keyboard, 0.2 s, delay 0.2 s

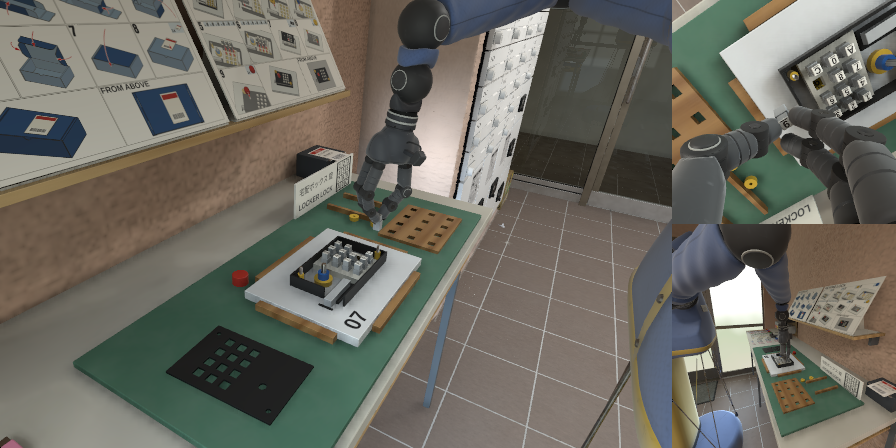R 111 396 832, -13 99 -3, -89 -14 -44, 1, tips 0 -13 177, 15 13 179, -15 7 178. Base. Camera 522, 3 46 89, 100 -6 0

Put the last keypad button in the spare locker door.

> a11 f14 s14 x1
